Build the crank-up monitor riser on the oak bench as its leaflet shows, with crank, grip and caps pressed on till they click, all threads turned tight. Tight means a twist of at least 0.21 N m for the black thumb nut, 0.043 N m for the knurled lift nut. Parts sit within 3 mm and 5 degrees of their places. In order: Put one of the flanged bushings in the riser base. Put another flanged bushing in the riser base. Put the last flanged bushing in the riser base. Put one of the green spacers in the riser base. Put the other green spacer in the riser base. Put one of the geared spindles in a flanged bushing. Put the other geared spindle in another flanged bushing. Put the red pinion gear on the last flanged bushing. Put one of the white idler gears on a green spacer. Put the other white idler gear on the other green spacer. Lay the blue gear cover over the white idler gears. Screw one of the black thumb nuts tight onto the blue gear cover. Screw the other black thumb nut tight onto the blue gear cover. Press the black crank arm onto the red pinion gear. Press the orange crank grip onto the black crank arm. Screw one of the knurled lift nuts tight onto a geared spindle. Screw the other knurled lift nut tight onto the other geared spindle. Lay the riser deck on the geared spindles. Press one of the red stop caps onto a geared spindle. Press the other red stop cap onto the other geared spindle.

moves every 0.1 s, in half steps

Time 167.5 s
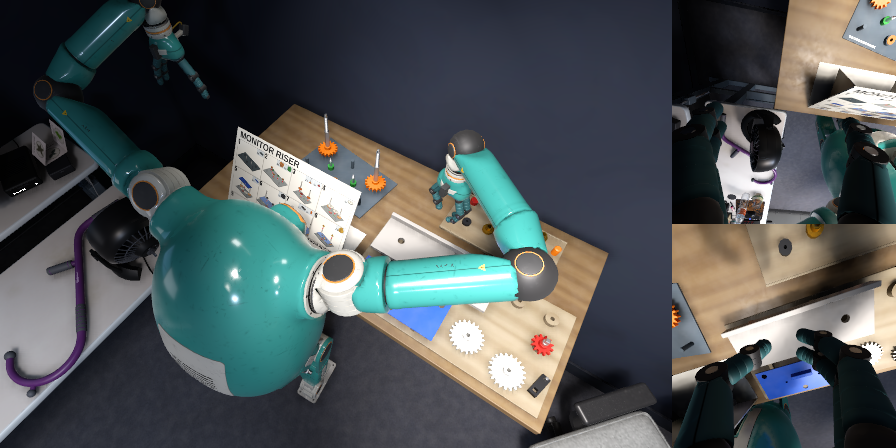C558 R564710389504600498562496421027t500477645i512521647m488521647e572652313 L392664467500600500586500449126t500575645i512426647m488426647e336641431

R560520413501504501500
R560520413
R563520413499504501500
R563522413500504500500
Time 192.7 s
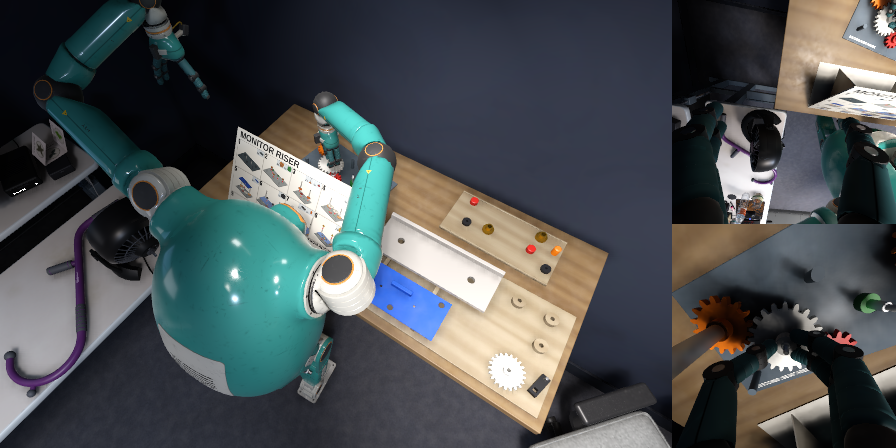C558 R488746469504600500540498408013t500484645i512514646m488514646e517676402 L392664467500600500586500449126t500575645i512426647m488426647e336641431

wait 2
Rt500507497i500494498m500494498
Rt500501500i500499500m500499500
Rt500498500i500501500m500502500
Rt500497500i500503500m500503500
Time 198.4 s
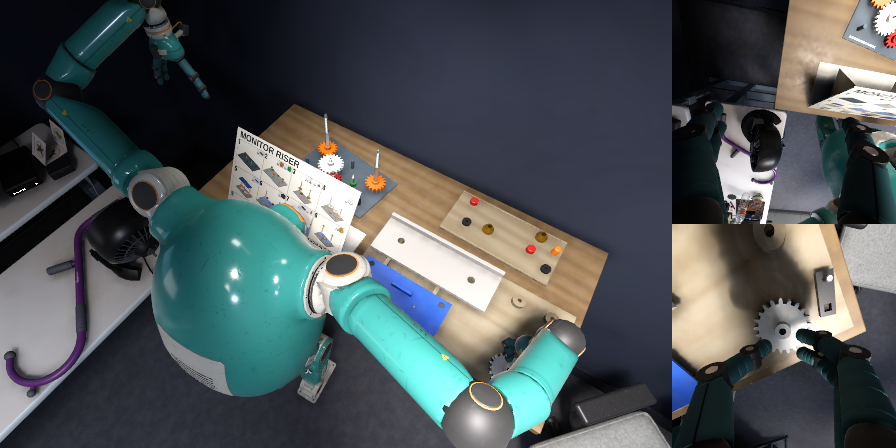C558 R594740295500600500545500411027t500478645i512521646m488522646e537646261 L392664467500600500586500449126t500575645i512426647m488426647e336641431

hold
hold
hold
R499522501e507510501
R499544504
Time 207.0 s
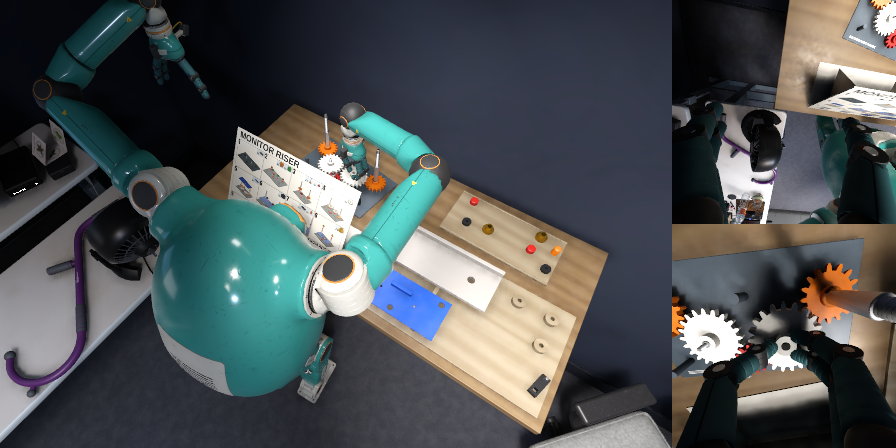C558 R506740450503600501566499425012t500485645i512514646m488514646e545671387 L392664467500600500586500449126t500575645i512426647m488426647e336641431

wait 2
R500500500
R500504500
R500508500
R500510500
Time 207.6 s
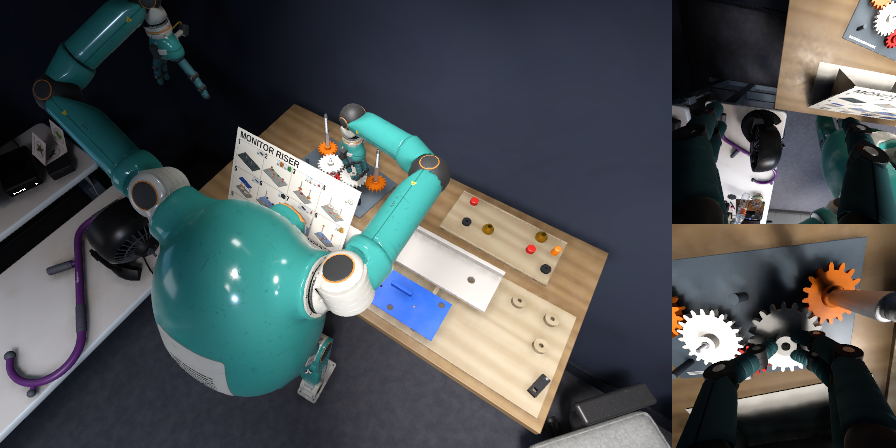C558 R506741450503600501566499425012t500485645i512514646m488514646e545672387 L392664467500600500586500449126t500575645i512426647m488426647e336641431

R500510500
R500508500
R501508499
R501508499
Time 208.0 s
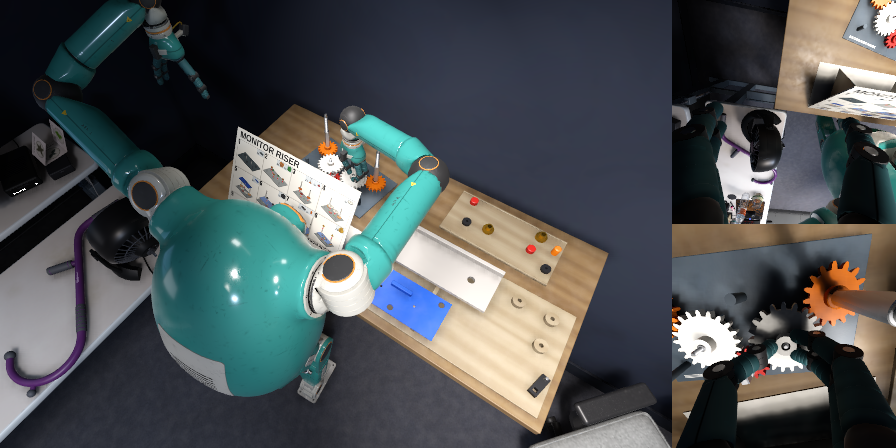C558 R506743450503600501566499425012t500485645i512514646m488514646e545673387 L392664467500600500586500449126t500575645i512426647m488426647e336641431

R500510500
R500510500t500514494i500488495m500491497
R500510500
R500508500
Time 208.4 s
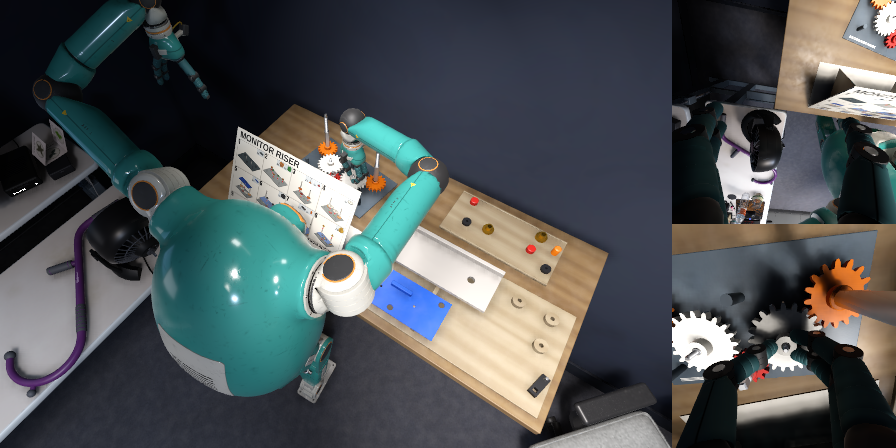C558 R506745450503600501567499425012t500485645i512514646m488514646e545674387 L392664467500600500586500449126t500575645i512426647m488426647e336641431

R500506500
R500504500
hold
hold
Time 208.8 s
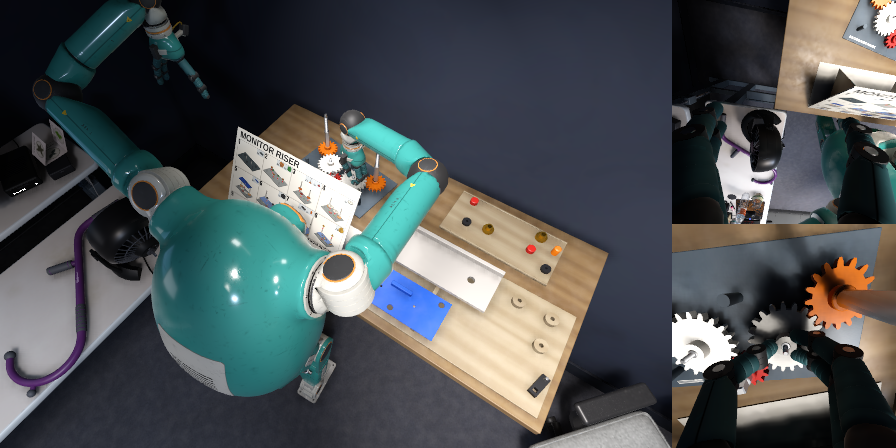C558 R506746450503600501566499425013t500485645i512514646m488514646e545675388 L392664467500600500586500449126t500575645i512426647m488426647e336641431

R500500500
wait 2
Rt500507497i500494498m500495498
Rt500501500i500499500m500499500
Rt500498500i500501500m500502500
Rt500497500i500503500m500503500
Rt500497500i500504500m500504500
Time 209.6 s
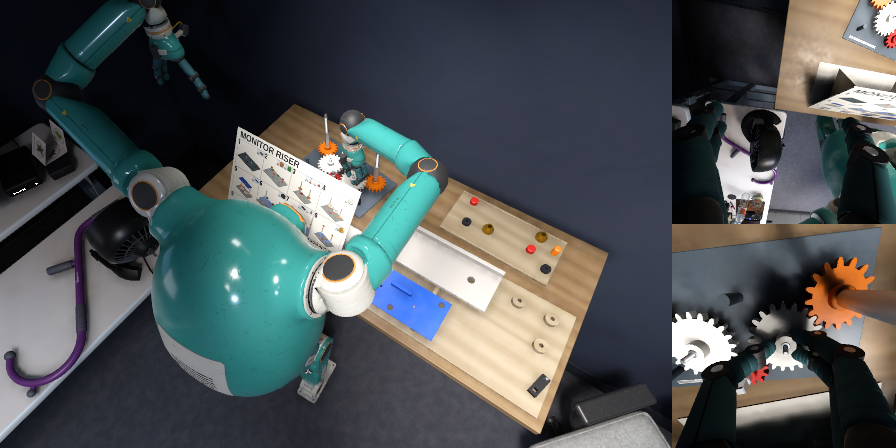C558 R506746450503600501567499425017t500482645i512516646m488516646e545675388 L392664467500600500586500449126t500575645i512426647m488426647e336641431

Rt500497500i500504500m500504500
hold
hold
hold
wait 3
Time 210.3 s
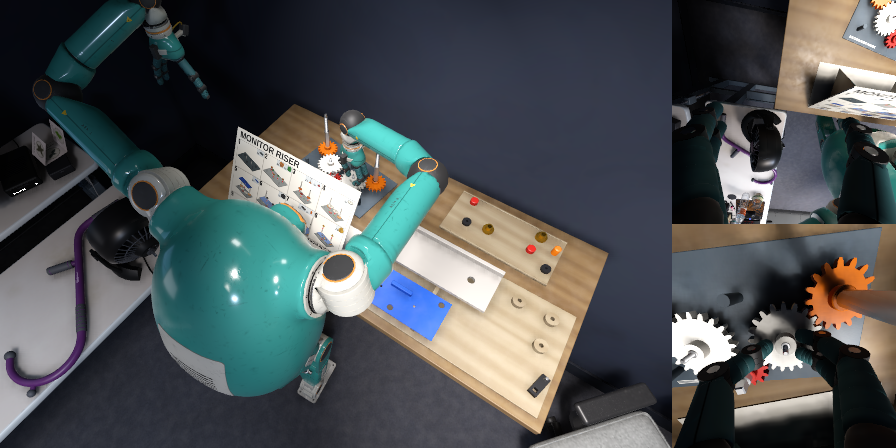C558 R506746450503600501567499425024t500479645i512520646m488520646e545675388 L392664467500600500586500449126t500575645i512426647m488426647e336641431

R500478500
R500454500
R500430500t500499500m500501500
R500416500i500501500
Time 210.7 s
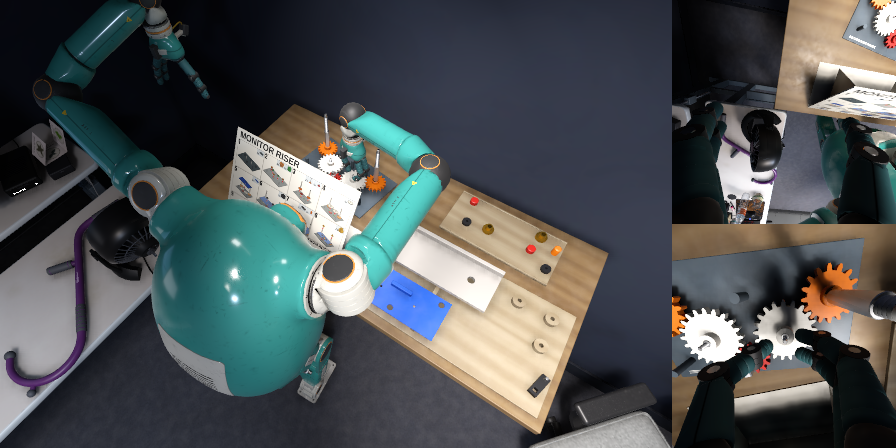C558 R506739450503600501566499425024t500479645i512520646m488520646e545670387 L392664467500600500586500449126t500575645i512426647m488426647e336641431

R501404501t500498500
R501398501
R500396500
R500396500m500501500
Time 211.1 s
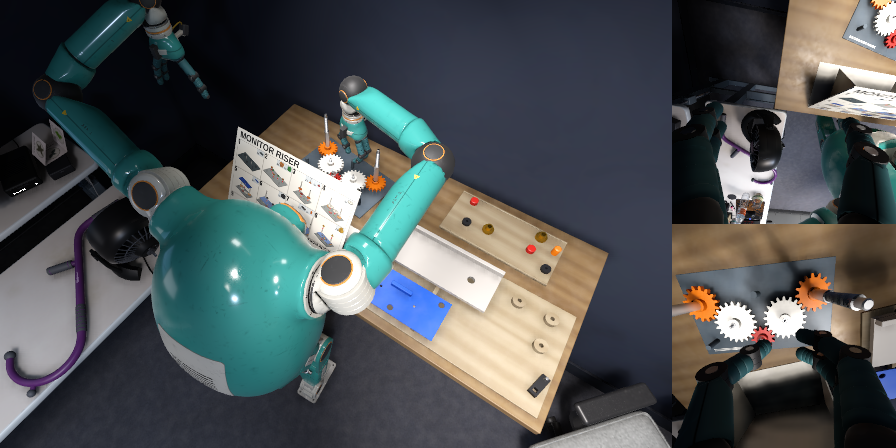C558 R506716450503600501566499425027t500477645i512521646m488521646e545659386 L392664467500600500586500449126t500575645i512426647m488426647e336641431

R500396500
R500398500
R500408500
R500422500e482456496
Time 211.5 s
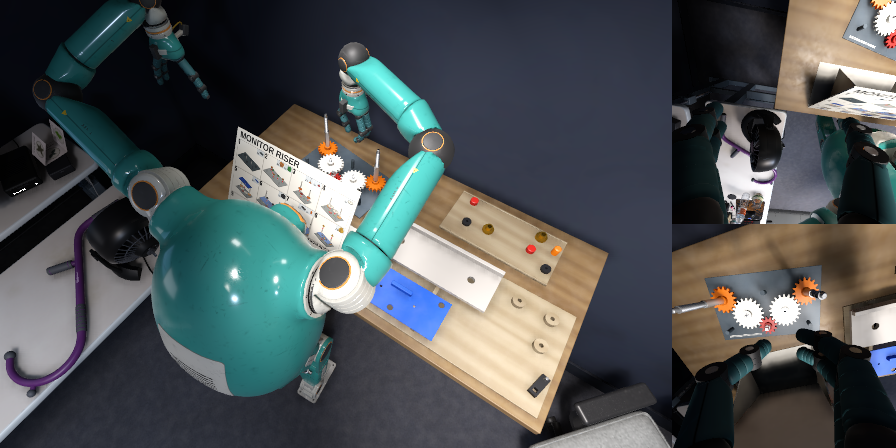C558 R506694450503600501566499425027t500477645i512521646m488522646e542649385 L392664467500600500586500449126t500575645i512426647m488426647e336641431

R500436500
R501448501
R499470501
hold
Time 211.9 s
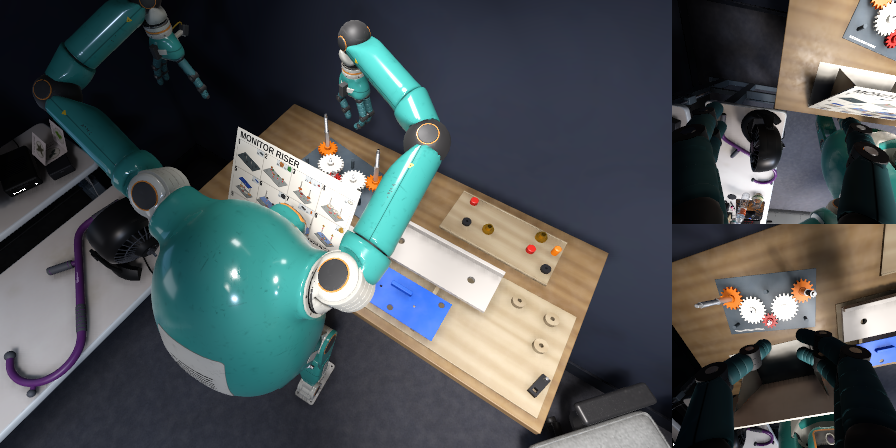C558 R506683450503600501566499425027t500477645i512521646m488522646e538643385 L392664467500600500586500449126t500575645i512426647m488426647e336640431

hold
hold
B496501500
B484502500
B469504500
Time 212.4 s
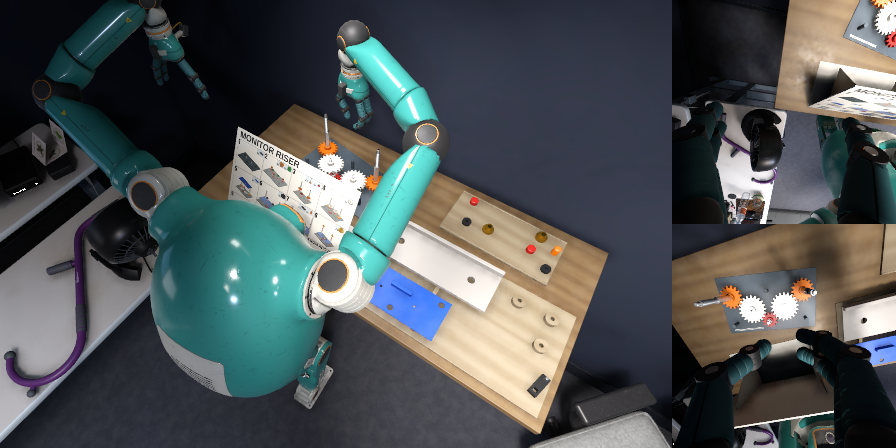C558 R505684449502600500566499425027t500477645i512521646m488522646e537643383 L391664467500600499586500449126t500575645i512426647m488426647e334641429

B456506500
B448507500
B447507499
R501502501 B454506499
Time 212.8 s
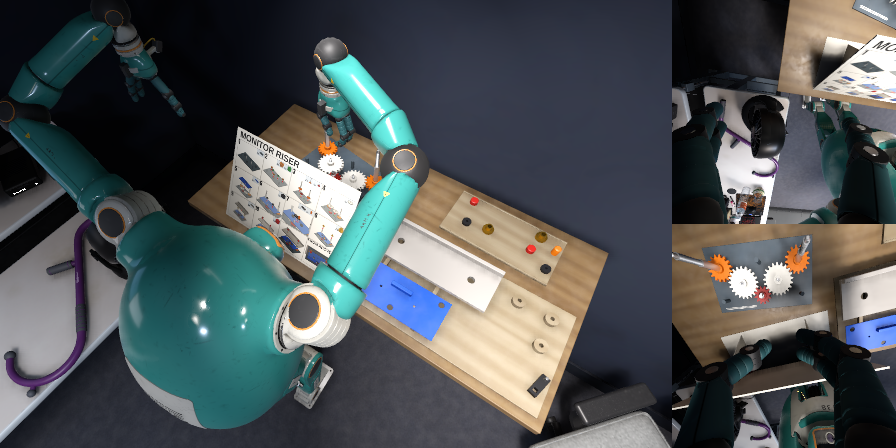C558 R493683433503600501566499425027t500477645i512521646m488522646e524643366 L379664451500600500586500449126t500575645i512426647m488426647e322640413

B466505500
B482502500
hold
hold
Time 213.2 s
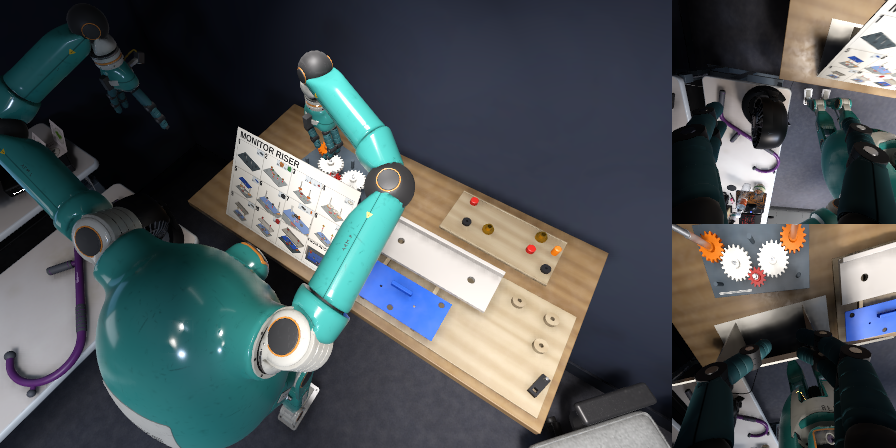C558 R485683423503600501566499425027t500477645i512521646m488522646e518643358 L370664440501600500586500449126t500575645i512426647m488426647e316641405

hold
hold
hold
hold
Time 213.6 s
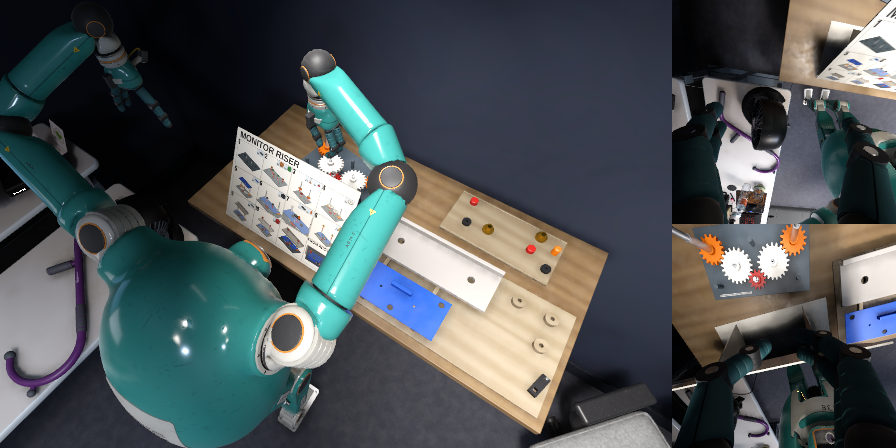C558 R486683424503600501566499425027t500477645i512521646m488522646e518643359 L372664441500600500586500449126t500575645i512426647m488426647e316641405

hold
hold
hold
R500496497i500499500
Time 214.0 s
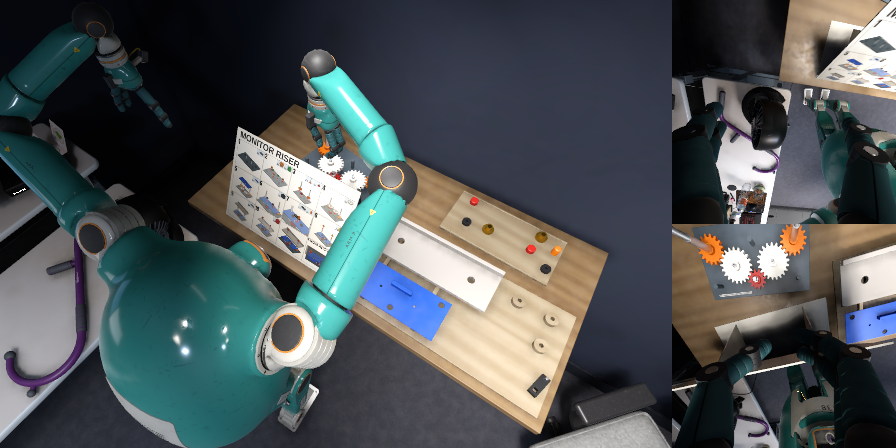C558 R486683424503600501566499425027t500477645i512521646m488522646e518643359 L372664442500600500586500449126t500575645i512426647m488426647e316641405

R508484486500508500500t500502500i500498500m500499500
R519474471500516500500t500510497i500492498m500493498
R536474449500528500500t500503499i500498499m500498499
R550482429499538501500t500511497i500492498m500492498
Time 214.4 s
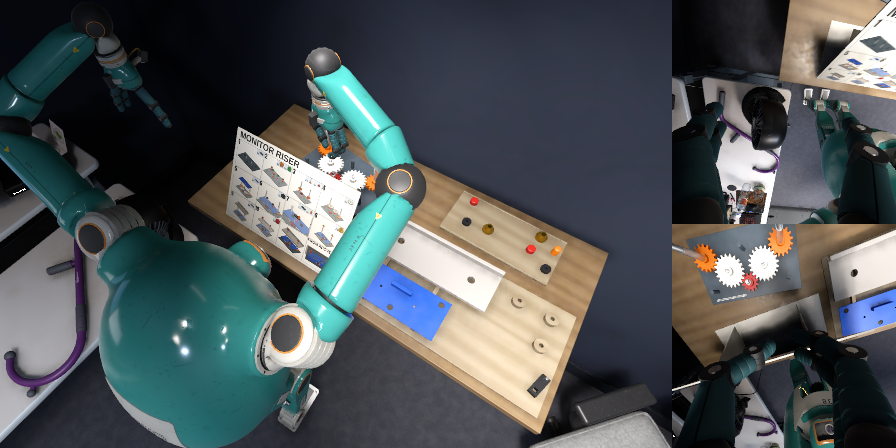C558 R490679418503600501557499418017t500483644i512516645m488518645e523640354 L372664442500600500586500449126t500575645i512426647m488426647e316641405

R558494414500546503500t500497501i500503501m500501501
R561504411500548503500t500496502
R561512411499548501500m500503502
R560518413499548501500
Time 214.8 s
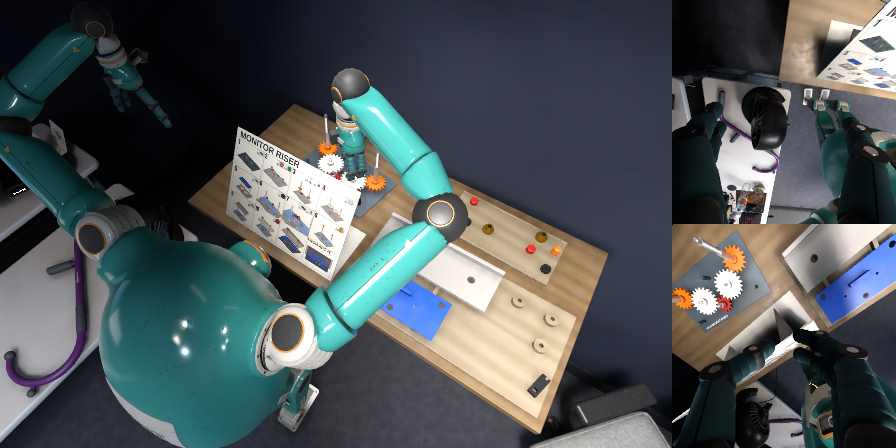C558 R503679399502600501525501403020t500481645i512518646m488518646e538640336 L372664441500600500586500449126t500575645i512426647m488426647e316641405

R557526413499548501500
R557532416499546501500
R557540419499546501500e533510403
R555548420499544501500
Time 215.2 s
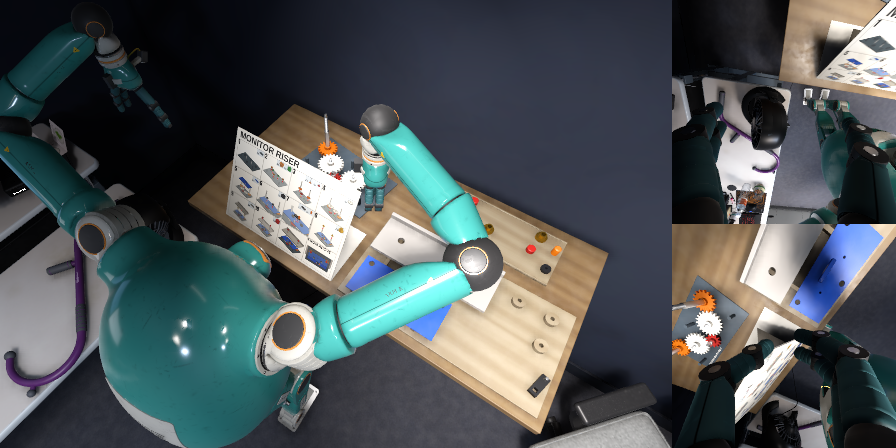C558 R515686381501600501490501400022t500480646i512519646m488519647e547643314 L372664441500600500586500449126t500575645i512426647m488426647e316641405

R551556422499542501500
R549562427499540501500
R546568433499536501500
R542576440499532501500
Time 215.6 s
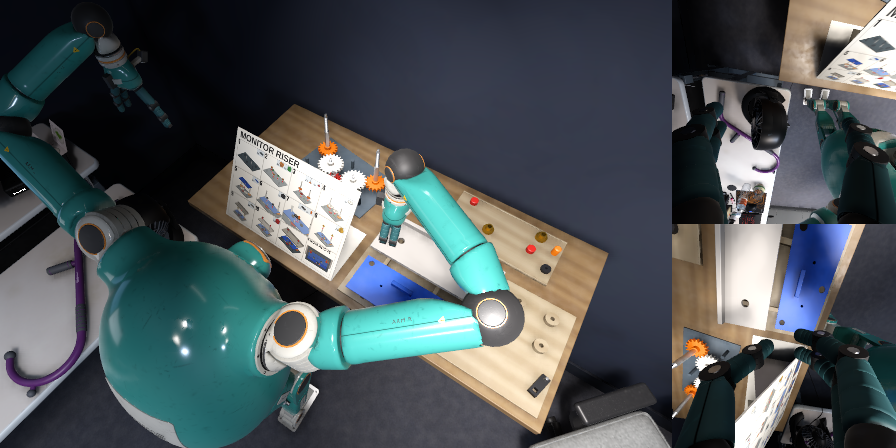C558 R526699365500600501461501408022t500480646i512519646m488519647e551647294 L372664441500600500586500449126t500575645i512426647m488426647e316641405

R537584447497530500500
R532590453497526500500
R526596461500520500500
R519600471500516500500
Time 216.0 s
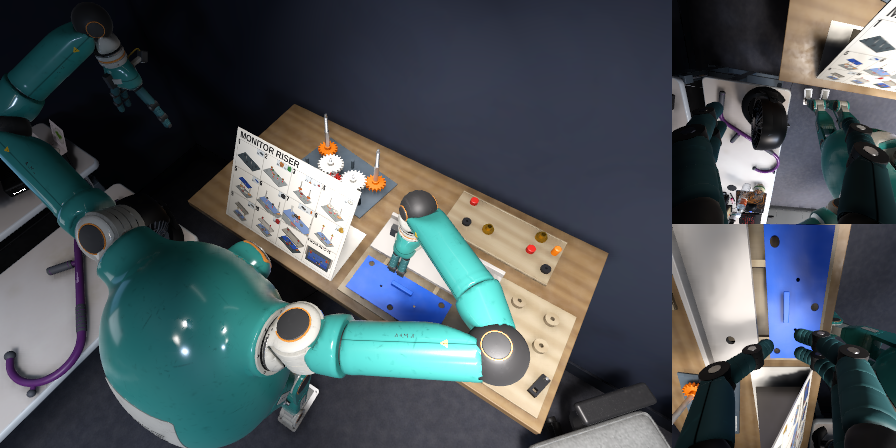C558 R533719355500600500444500417022t500480646i512519646m488519647e551652282 L372664441500600500586500449126t500575645i512426647m488426647e316641405

R512592481500510500500
R507576490500506500500
R503554494e506508506
R501536499e503504508
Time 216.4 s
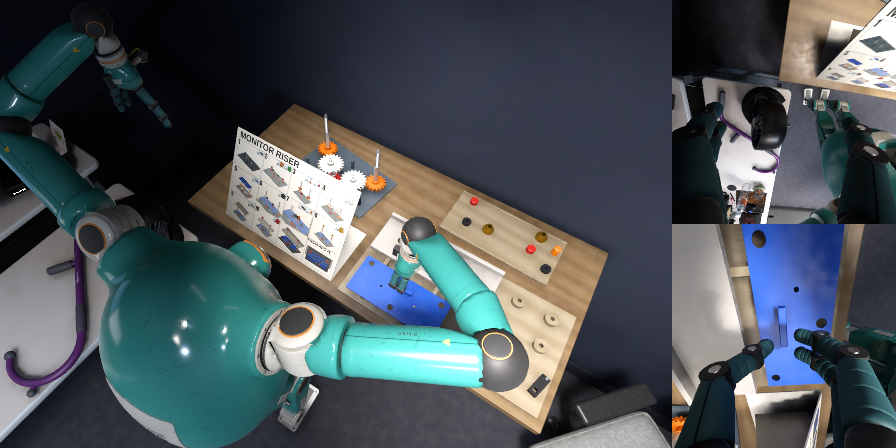C558 R535735352500600499440499420022t500480646i512519646m488519647e552656282 L372664442500600500586500449126t500575645i512426647m488426647e316640405

R501516501
hold
hold
R499500501
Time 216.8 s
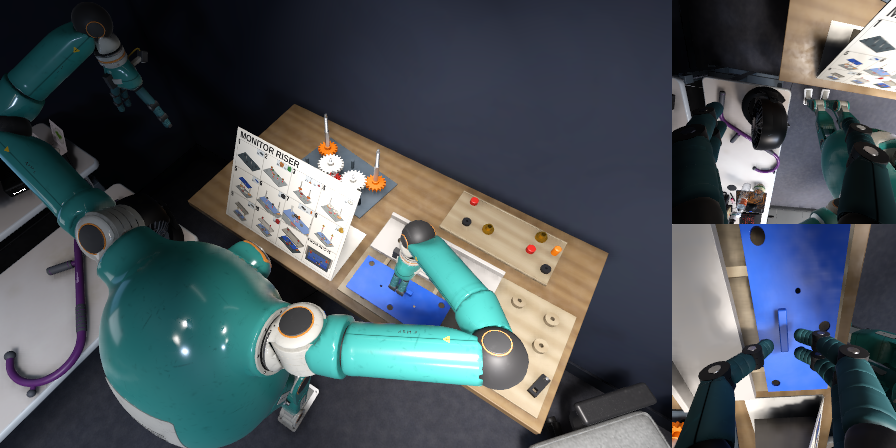C558 R535738352500600499440500420022t500480646i512519646m488519647e552656283 L372664441500600500586500449126t500575645i512426647m488426647e316640405

hold
hold
hold
R500522497
R499542496500498500500
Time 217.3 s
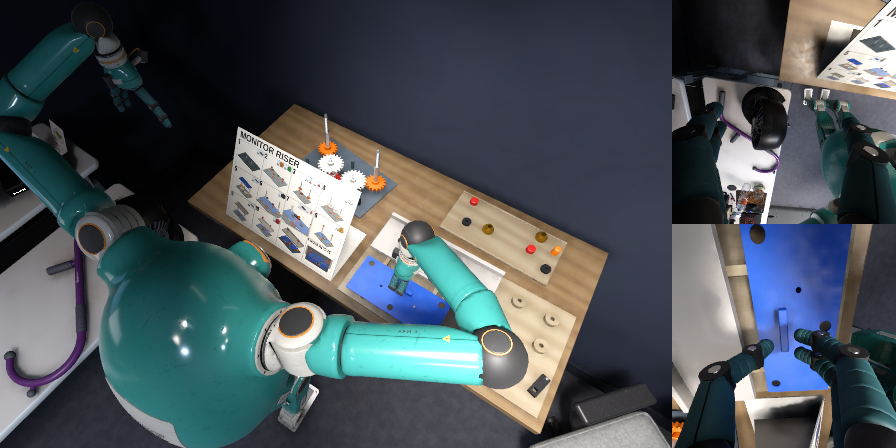C558 R535740352500600500440500420022t500480646i512519646m488519647e552657283 L372664441500600500586500449126t500575645i512426647m488426647e316640405

R500542497
R500532500
R500522500
R500514500
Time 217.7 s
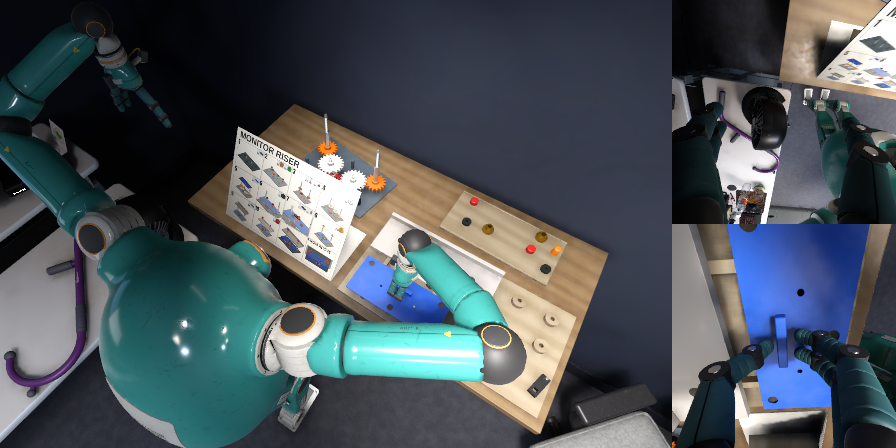C558 R535747352500600499441499420022t500480646i512519646m488519647e553660285 L372664442500600500586500449126t500575645i512426647m488426647e316641405

R500508500
hold
hold
Rt500504500i500497500m500495500
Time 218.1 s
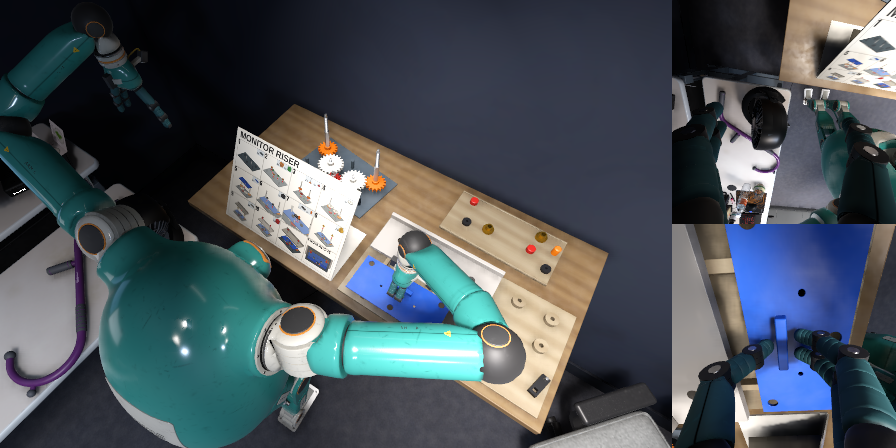C558 R535748352500600500441500420022t500480645i512519646m488519647e553660285 L372664441500600500586500449126t500575645i512426647m488426647e316640405

Rt500505500i500496500
Ri500496500m500494500
Rt500505500i500496500m500494500
Rt500505500i500496500m500494500
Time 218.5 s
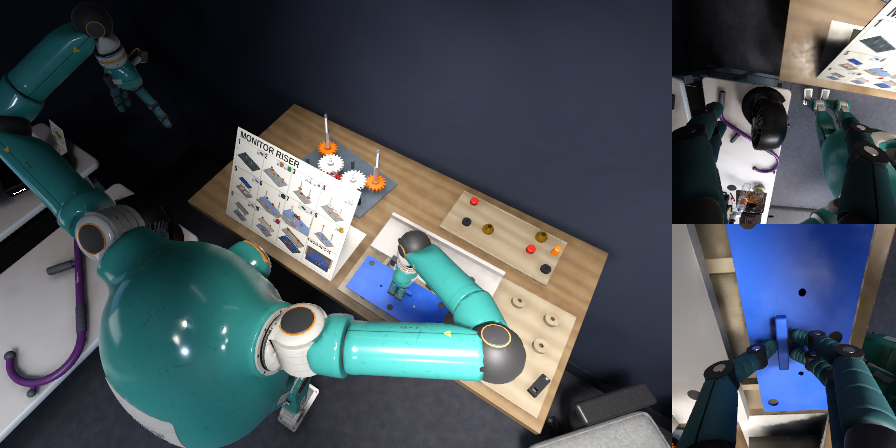C558 R535748352500600500441500420012t500485646i512514646m488512647e553660285 L372664442500600500586500449126t500575645i512426647m488426647e316641405

Rt500500499i500496500m500494500
R500502497t500499499i500496500m500499499
Ri500496500
Ri500495500
Ri500501500m500499500
Rt500512496i500492497m500491497
